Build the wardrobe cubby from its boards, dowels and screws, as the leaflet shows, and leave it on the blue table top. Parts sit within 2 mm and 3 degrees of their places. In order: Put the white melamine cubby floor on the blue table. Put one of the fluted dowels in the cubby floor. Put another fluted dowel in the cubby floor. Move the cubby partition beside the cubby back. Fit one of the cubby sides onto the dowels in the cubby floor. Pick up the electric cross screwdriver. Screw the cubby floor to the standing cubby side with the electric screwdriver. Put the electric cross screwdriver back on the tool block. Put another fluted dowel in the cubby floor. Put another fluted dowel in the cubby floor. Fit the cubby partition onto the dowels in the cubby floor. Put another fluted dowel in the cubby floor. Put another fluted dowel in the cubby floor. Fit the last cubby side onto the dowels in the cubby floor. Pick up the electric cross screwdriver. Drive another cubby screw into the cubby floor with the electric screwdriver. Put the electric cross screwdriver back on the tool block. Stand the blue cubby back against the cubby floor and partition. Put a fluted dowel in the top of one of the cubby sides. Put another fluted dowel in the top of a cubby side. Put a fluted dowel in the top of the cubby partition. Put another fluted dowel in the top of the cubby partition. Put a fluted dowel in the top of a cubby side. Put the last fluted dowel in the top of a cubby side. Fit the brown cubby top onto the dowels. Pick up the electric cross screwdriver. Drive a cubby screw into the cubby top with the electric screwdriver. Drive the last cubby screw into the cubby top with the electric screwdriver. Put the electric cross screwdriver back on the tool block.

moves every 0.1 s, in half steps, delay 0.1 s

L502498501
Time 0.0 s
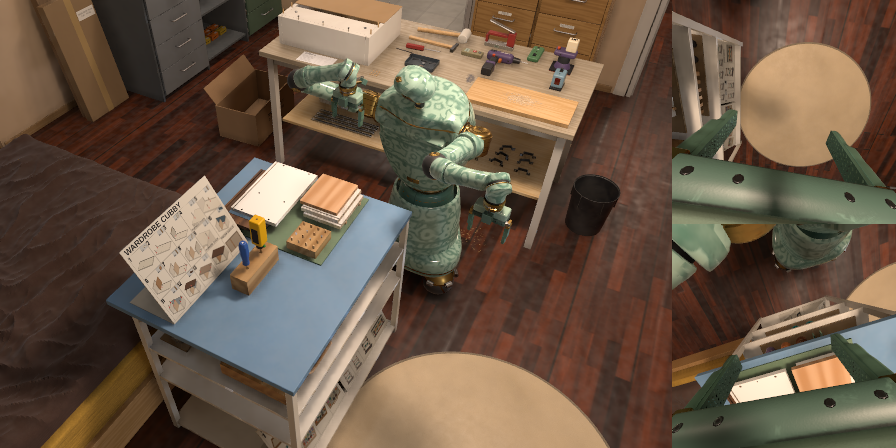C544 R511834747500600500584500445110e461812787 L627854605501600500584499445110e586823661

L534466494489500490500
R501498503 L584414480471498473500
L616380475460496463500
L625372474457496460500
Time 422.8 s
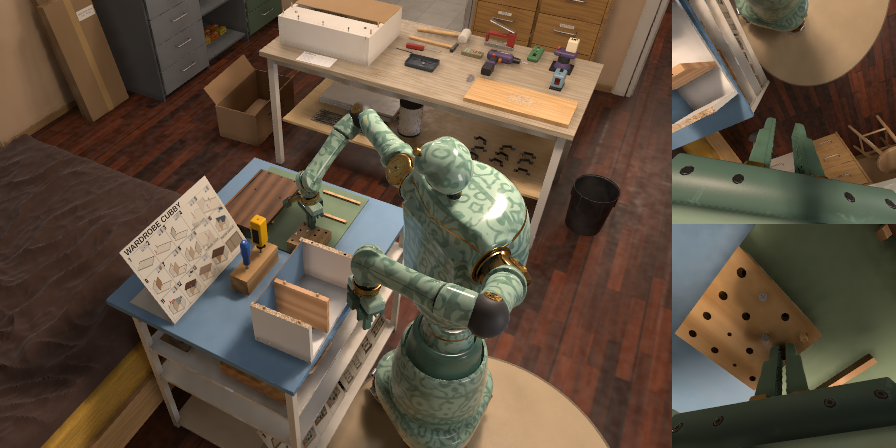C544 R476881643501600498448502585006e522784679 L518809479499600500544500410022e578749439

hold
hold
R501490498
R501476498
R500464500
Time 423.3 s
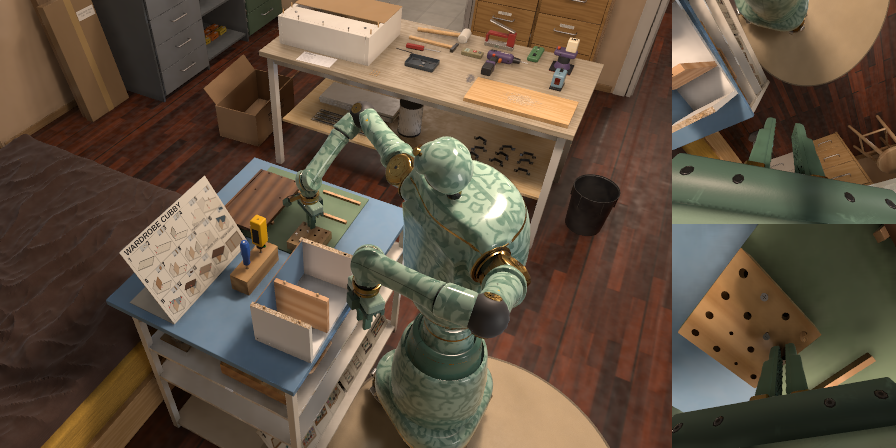C544 R476878643501600498448502585006e523783679 L518809479499600500544500410022e578749439

R502462501
R502476501
R500494500
hold
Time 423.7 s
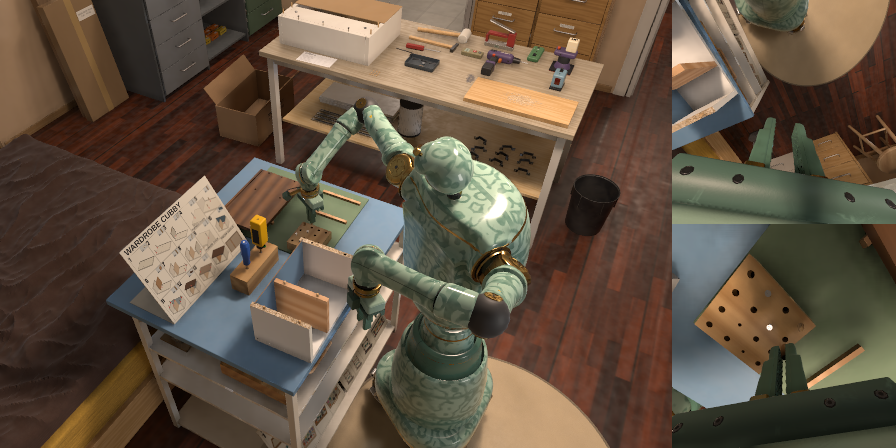C544 R476872643501600498448502585006e525780680 L518809479499600500544500410022e578749439

hold
hold
R502494501e504486502 L502494501e500496500
R502482501e502472501 L502480501e500488500
R502470501e502458501 L503468499e504474502
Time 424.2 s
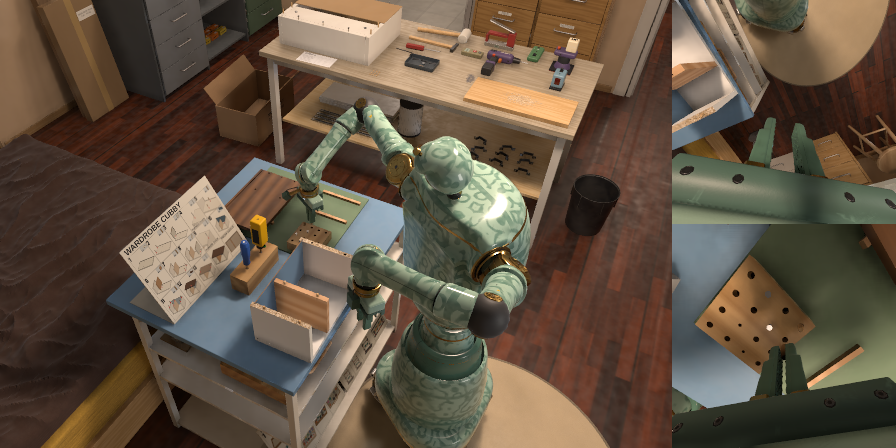C544 R476872643501600498447502585006e525779680 L518808479499600500544500410022e578749439

R502460501499502502500e504450502 L504458502e505464504
R500450500e505446503 L502450501e506458507
R500446500500500500500e506446501 L502448501e507454510
R500456500e505454503 L500458500e505458509
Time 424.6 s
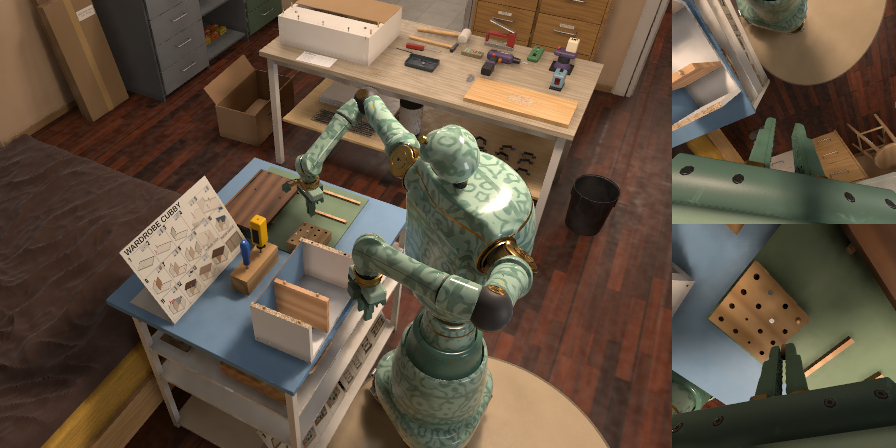C544 R476860643500600498448502585006e526767680 L518796479499600500544500410022e579740440

R500464500e504460502 L500464500e503460508
R500464500e504460502 L500464500e506460507
R502466501e505462503 L500466500e504462506
R502464501e505460503 L502462501e504460506
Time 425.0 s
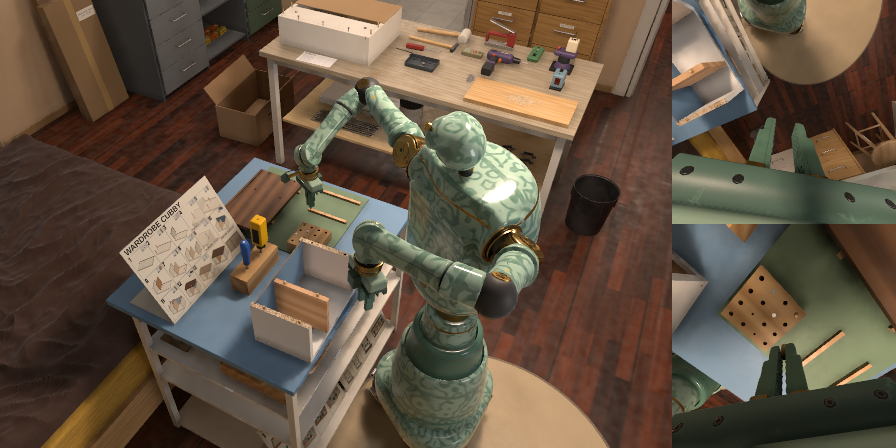C544 R476852643501600498448502585006e526761680 L518788479499600500544500410022e580734441

R500464500e504460502 L502462501e504458506
R500464500e504460502 L500464500e504458506
R500462500e504458502 L498464499e504458506
R500462500e504456502 L500464500e504458506
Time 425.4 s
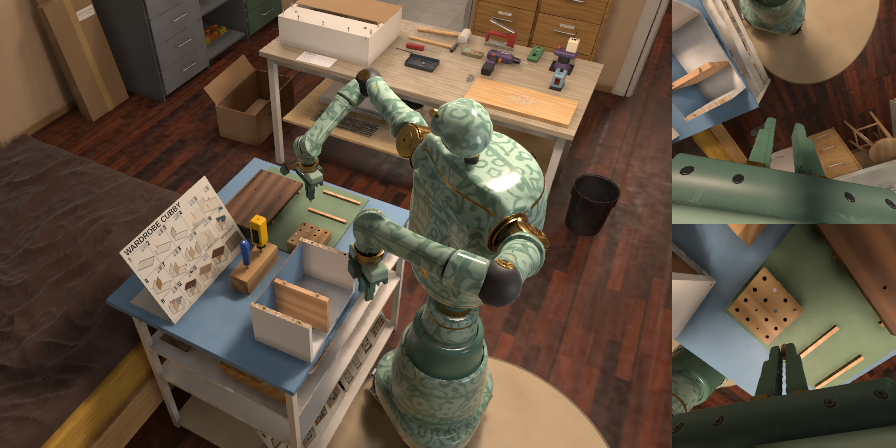C544 R476844643501600498448502585006e526753680 L518780479499600500544500410022e580726442

R502468501e502460501 L500468500e502460505
R502478501e498466499 L501476498e501466503
R500490500e498478499 Le499482502
Re502490501 L500500500
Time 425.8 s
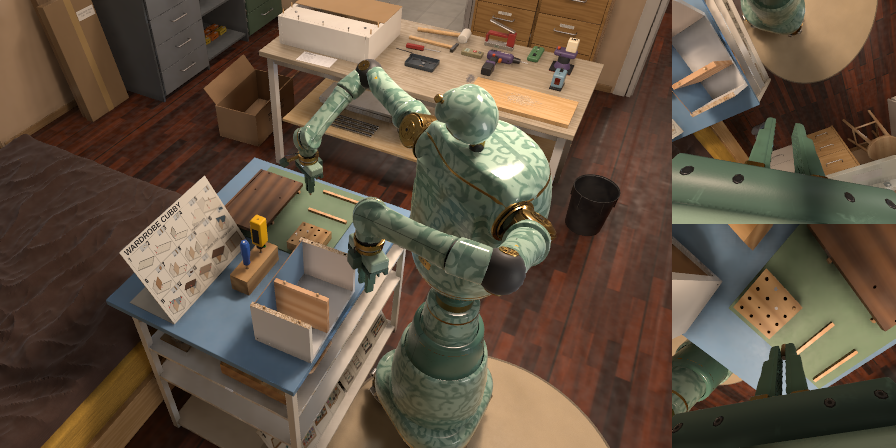C544 R476836643501600498448502585006e526745681 L518772479499600500544500410022e580718442

hold
L500500500
hold
R501500498
R513494473500494500500
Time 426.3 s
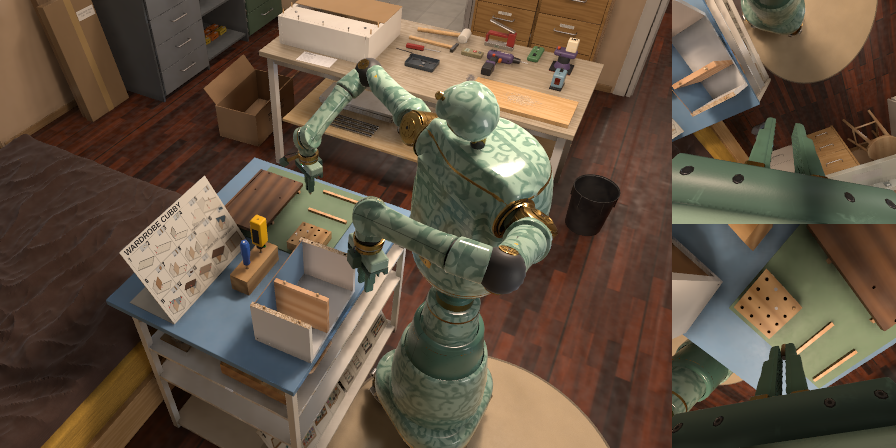C544 R476836643501600498448502585006e526745681 L518772479499600500544500410022e580718442

R531484439500486500500
R544488415502480501500
R550502402500476500500
R550512398500476500500
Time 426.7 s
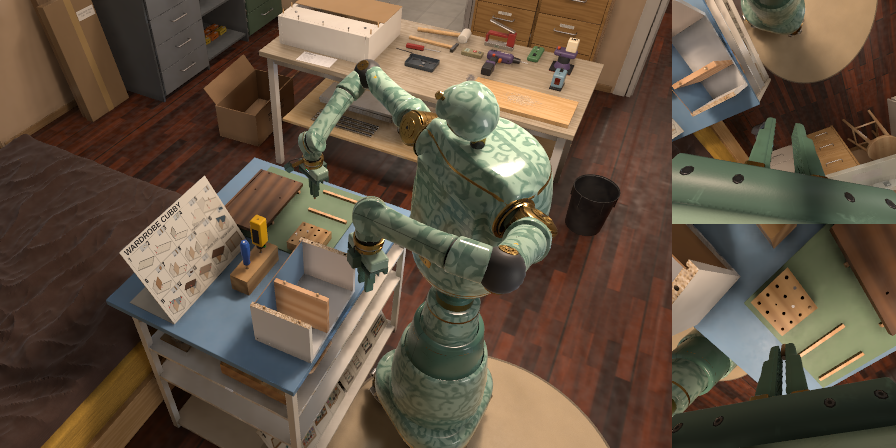C544 R483834628500600499438501579006e523750679 L518772479499600500544500410022e580718442

R550514398500476500500
R551512396499476502500
R553512397499476502500
R553512397499476502500
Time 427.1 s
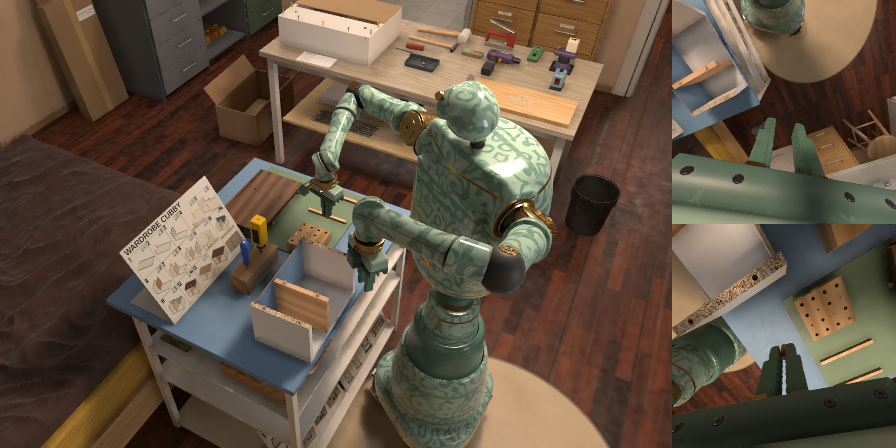C544 R493836608500600499426501567006e518766675 L518772479499600500544500410022e580718442

R552512398500476500500
R546518407500478500500
R540524419499480502500
R527518451499488502500
